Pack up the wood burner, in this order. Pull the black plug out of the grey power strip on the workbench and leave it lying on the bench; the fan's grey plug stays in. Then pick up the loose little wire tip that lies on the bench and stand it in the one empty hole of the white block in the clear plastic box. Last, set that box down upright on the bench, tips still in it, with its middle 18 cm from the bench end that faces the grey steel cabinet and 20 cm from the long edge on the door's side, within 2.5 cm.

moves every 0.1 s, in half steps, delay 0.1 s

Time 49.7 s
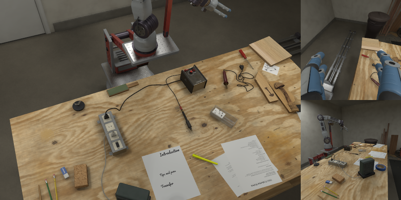C554 R605744595561561550566496425126t518426647i518574647m482574647r482426647e489683614

hold
R490504491498500502500t500504500i500496500m500496500r500504500
R475508479496502508500t500507500i500493500m500493500r500507500
R454514457493502514500t500510500i500491500m500491500r500509500
R435522438489502517500t500510500i500490500m500490500r500510500
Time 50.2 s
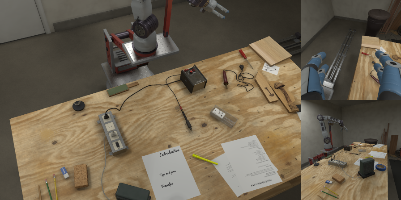C554 R600745591558565548565497424117t518434647i518566647m482566647r482434647e489683616

R420528426485504523500t500508500i500490500m500490500r500510500
R412532419485504525500t500506500i500490500m500490500r500510500
R409532413483504527500t500505500i500489500m500489500r500511500
R409534411482504529500t500506500i500489500m500489500r500511500
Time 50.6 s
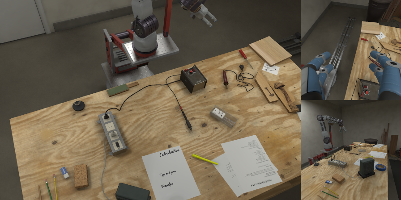C554 R582752574548578539563500423094t518444647i518553647m482553647r482447647e490683619

R407532413482506529500t500507500i500489500m500489500r500511500
R409534413482506529500t500508500i500489500m500489500r500511500
R407534413482504529500t500508500i500489500m500489500r500511500
R409536411482504529500t500508500i500489500m500489500r500511500
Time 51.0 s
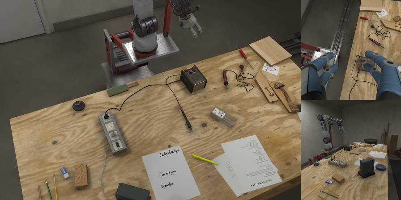C554 R562759556533590528560503420071t518453647i518540647m482540647r482460647e495683619

R407534411483504527500t500508500i500489500m500489500r500511500
R407534413483504527500t500508500i500489500m500489500r500511500
R407534413482504529500t500509500i500494500m500494500r500506500
R409536413482504529500t500510499i500494499m500494499r500506499
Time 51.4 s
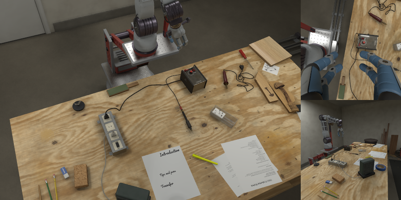C554 R543766538516597517557505418048t518464647i518528647m482528647r482472647e500682614

R409536411482504529500t500511500
R409536411482504529500t500501499i500497499m500497499r500503499
R409534411482504529500t500512497i500480494m500480494r500520494
R407534411480504529500t500502500i500499500m500499500r500501500
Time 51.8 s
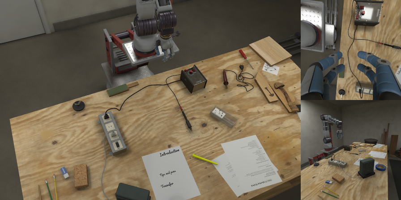C554 R523773520497600505553506415031t518473646i518520645m482520645r482480645e503682604

R407536411480504529500t500503501
R409536411483504527500
R409536411483504527500
R407536411480504529500
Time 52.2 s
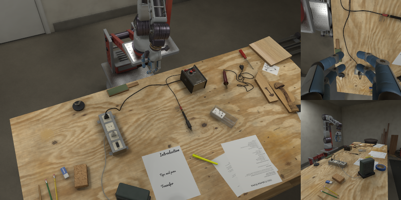C554 R503780502479598494549506413031t518476647i518523646m482523646r482477646e505682592

R407536413480504529500
R409536411482504529500
R409536411483506527500
R409538409483504527500
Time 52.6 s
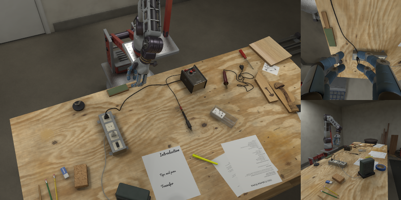C554 R484787484460590485545505411031t518476647i518523646m482523646r482477646e505685577

R409538411480504529500
R409538411480504529500
R414542417483504527500
R422552424483504527500
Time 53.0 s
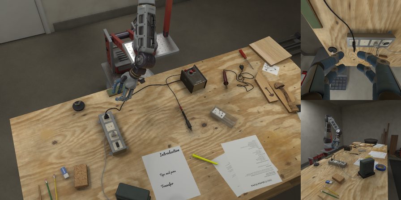C554 R464795466443579476541502409031t518476647i518523646m482523646r482477646e502692559

R445554443485502523500
R472552468489502517500
R493534490491500512500
R500518496496500506500
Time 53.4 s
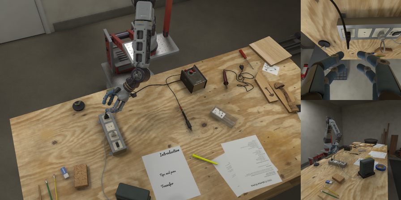C554 R456804458433569472539500408031t518476647i518523646m482523646r482477646e501699548

hold
hold
R498502502
R488514505500500502500t500501500i500499500m500499500r500501500
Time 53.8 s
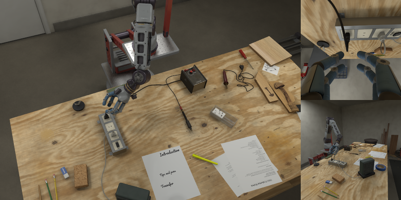C554 R456805458433568471539500408031t518476647i518523646m482523646r482477646e501699547

R478530507498500506500t500508497i500490497m500490497r500510497
R476554503495498510500t500501500i500500501m500500501r500500501
R478568499495498510500t500505498i500493498m500493498r500507498
R484566495498500508500t500497501i500504501m500504501r500496501
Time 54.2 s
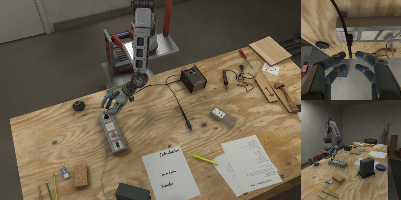C554 R452814459429564469540500408023t518480645i518519646m482519646r482481646e500703541

R486552495498500506500t500498501i500503501m500503501r500497501
R490542495
R490534497
R496520498
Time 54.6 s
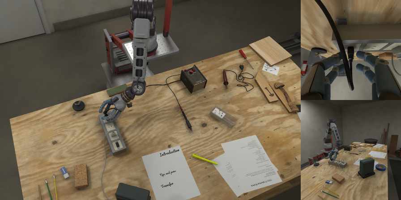C554 R449824458428562469540500408028t518478646i518522646m482522646r482478646e499709534

hold
hold
R500502500t500501500i500499500m500498500r500502500
Rt500505500i500496500m500495500r500505500
hold
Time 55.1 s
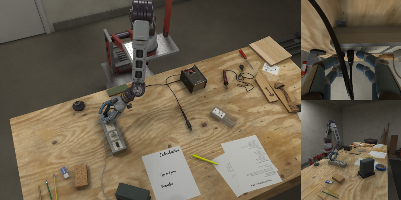C554 R449824458428562468540500408025t518480646i518521646m482520647r482480647e499709534

Rt500505500m500495500r500505500
Rt500505500i500496500m500495500r500505500
Rt500505500i500496500m500495500r500505500
Rt500499500i500496500m500495500r500505500
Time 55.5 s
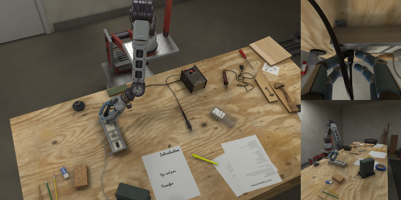C554 R449824458428562468540500408016t518485647i518518646m482514647r482486647e499709534

Rt500499500i500495500m500495500r500505500
Ri500495500m500495500r500505500
Ri500495500m500495500r500505500
Ri500495500m500495500r500505500
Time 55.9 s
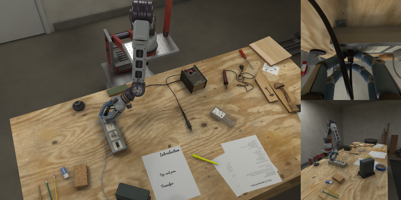C554 R449824458428562468540500408015t518484647i518515647m482508647r482492647e499709534

Rt500509497i500488495m500489495r500511495
Rt500526487i500466480m500468478r500532478
Rt500538475i500451460m500454458r500546458
Rt500539471i500449453m500452452r500548452
Rt500539471i500448453
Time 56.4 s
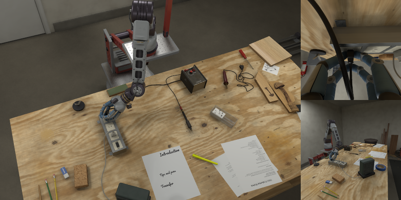C554 R449824458428562468540500408009t518488646i518512646m482504645r482496645e498709534

hold
Rt500538472i500448454
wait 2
R502494500
R502486500
R502478500
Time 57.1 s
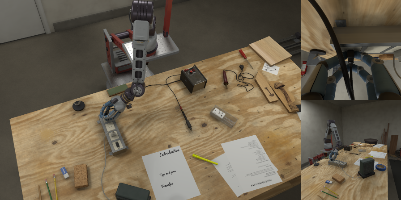C554 R449824458428562469540500408009t518488645i518512646m482504645r482496645e498709534

R500470500
R502462500
R502462500
R502470500t500536475i500449457m500454457r500546457
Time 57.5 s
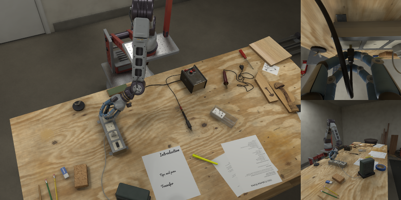C554 R449819458428561468540500408009t518488645i518513646m482504645r482496645e499706538

R500474500t500531481i500454466m500459466r500541466
R500482502t500526486i500460474m500465474r500535474
Rt500520490i500467481m500472482r500528482
R500500500i500468482
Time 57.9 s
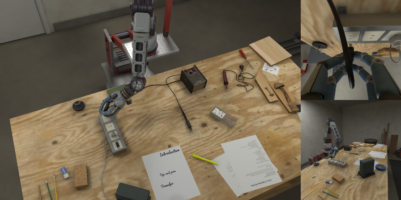C554 R449814458428562469540500408009t518488646i518513646m482505645r482495645e499704540

Rt500519491i500470484m500474484r500526484
R504500500500500498500
R522500499502500492500
R546502500507500484500
R574504500511500475500
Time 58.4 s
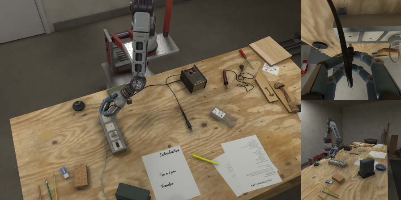C554 R452814458430565469540500408010t518487646i518513646m482505645r482495645e500703541

R590508503516500467500
R590516503518500461500t500522489i500468481m500471481r500529481
R576526502518500457500t500526486i500463476m500466476r500534476
R556534503521500453500t500530483i500458471m500462471r500538471
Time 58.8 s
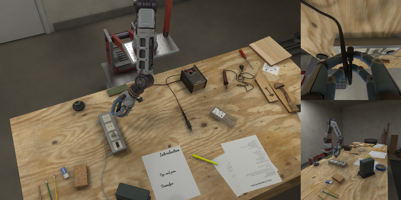C554 R470817459447582477540500408010t518487646i518512646m482505645r482495645e503702543

R540542504521500453500t500533479i500454465m500458465r500542465
R526548505521500453500t500536476i500451459m500455459r500545459
R516552505521500453500t500539472i500448453m500452453r500548453
R508546502516500461500
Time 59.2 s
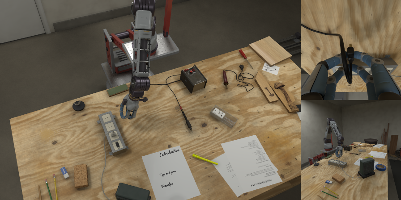C554 R478826460476597490540500408009t518488646i518512646m482504645r482496645e498706538

R502540500512500469500t500538472
R498532500507500480500t500536475i500449457m500454457r500546457
R492526498505500488500t500531480i500454465m500459465r500541465
R494516498502500494500t500526485i500460473m500465474r500535474
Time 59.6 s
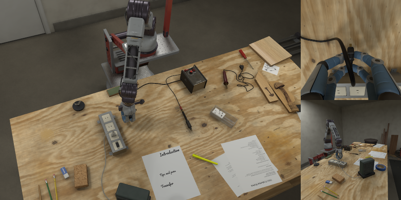C554 R479834460495600498540500408009t518488645i518513646m482504645r482496645e493711533

R496510500t500522489i500465479m500469479r500531479
Rt500526486i500460474m500464474r500536474
Rt500530482i500456468m500460468r500540468
Rt500527484i500459472m500463472r500537472
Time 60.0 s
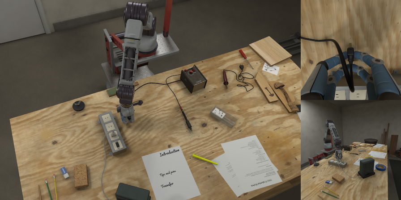C554 R479835460498600498540499408009t518488646i518513646m482505645r482495645e492711532

Rt500518492i500469484m500473484r500527484
Rt500495504i500495501m500502502r500498502
Rt500461507i500533507m500542508r500458508
Rt500445501i500558501m500564502r500436502
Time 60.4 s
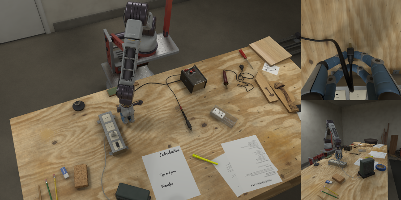C554 R479835460498600499540499408014t518482649i518513648m482507647r482493647e492711532

Rt500455497i500554498m500552499
Rt500476495i500534494m500534493r500465493
Rt500491497i500514496m500516495r500485495
Rt500494498
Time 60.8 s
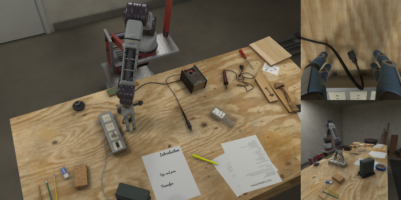C554 R479836460497600498540500408126t518429648i518571648m482568648r482430648e492711532

hold
hold
R500480500t500506500i500498499m500498500r500502500
R502454500t500510500i500494500m500494500r500506500
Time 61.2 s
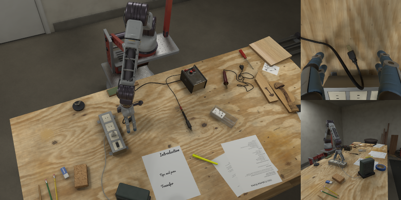C554 R479835460497600499540500408126t518425647i518574647m482574647r482426646e492711533

R510424503498502498500t500511500i500492500m500491500r500509500
R526410503496506496500t500510500i500491500m500490500r500510500
R565426512491514487500t500507500i500490500m500490500r500510500
R601458517485520481500t500506500i500490500m500490500r500510500
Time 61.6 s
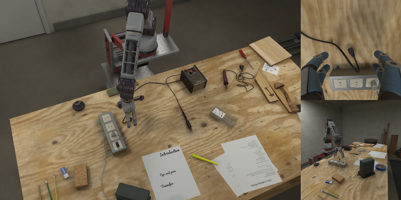C554 R482820460499600496537497407108t518440647i518563647m482562647r482438647e495703542

R623484523483524477500t500504500i500490500m500490500r500510500
R627494523483526477500t500505500i500490500m500489500r500511500
R629498523485526477500t500506499i500490499m500489499r500511499
R629498523485526477500t500507499i500490496m500489494r500511494
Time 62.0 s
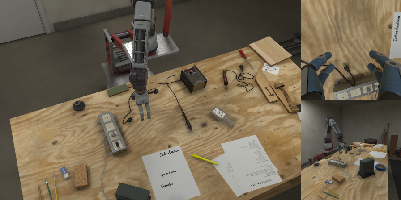C554 R508816464513598483519481404089t518446647i518551647m482549647r482451647e503696551

R627500523487526477500t500508500i500489492m500489490r500511490
R627500523487524477500t500508498i500489489m500490487r500511487
R629498523489524479500t500508494i500490487m500490489r500510489
R629498523489524479500t500508491i500491492m500495494r500504494
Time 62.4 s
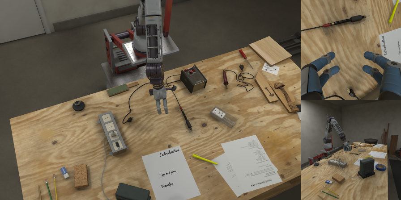C554 R535816469523593471498470404063t518457645i518535637m482534635r482466635e512694557

R629500523489524479500t500509489i500497496m500496498r500503498
R629498523491522481500t500509490i500497499m500496499r500503499
R629498523491522481500t500509494i500499499m500499499r500501499
R629498521491522481500t500506502i500487496m500489496r500511496
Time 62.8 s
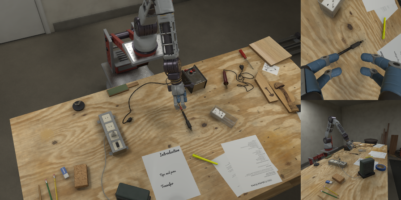C554 R562815473529587460478466409045t518469632i518529631m482528631r482471630e522693560

R629498521491522481500t500494504i500498500m500499500r500501500
R631496521493522482500t500497498r500500501
R631496521493524482500t500501496
R633494519491526479500t500504497
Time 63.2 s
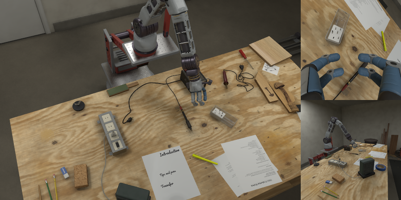C554 R589816477533580450459465416042t518468632i518526630m482526630r482474630e534696562

R633494521491526479500
R633494521493526480500t500503500i500499500m500499500r500501500
R633496521493526480500t500502500i500501500m500501500r500499500
R633498521493528478500
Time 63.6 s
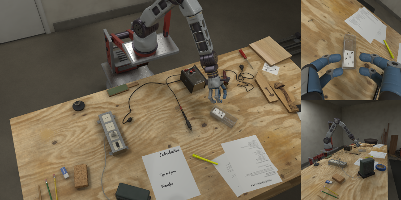C554 R616815481533573440439468428038t518473631i518526631m482526630r482474630e550702564

R631498521493530476500i500501500m500501500
R631498521495532474500
R631498521496532472500
R631498521496534470500
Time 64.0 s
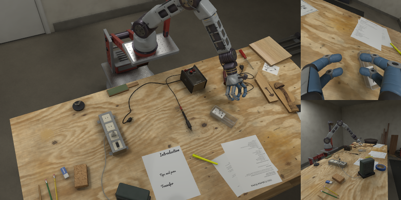C554 R643814485530565430420478445038t518473631i518527631m482527630r482473630e567712567

R623500521496534470500
R611500520498530472500
R583498515499522478500
R558498509499516484500
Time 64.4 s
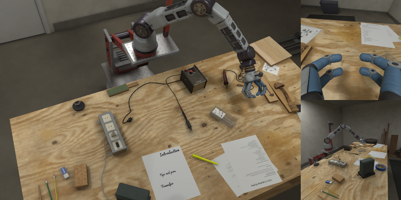C554 R667814489526558422407495465038t518473631i518527631m482527630r482473630e581725571

R528498504499508490500
R510500503500502496500
hold
hold
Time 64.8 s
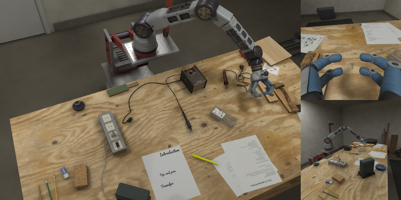C554 R673813490525556421405500470038t518473631i518527631m482527630r482473630e584727571

R501518488496500500500t500502500i500498500m500499500r500501500
R503536478492502498500t500505500i500495500m500495500r500505500
R504558468490504497500i500495500
R506562468488506497500i500495500m500495500r500505500
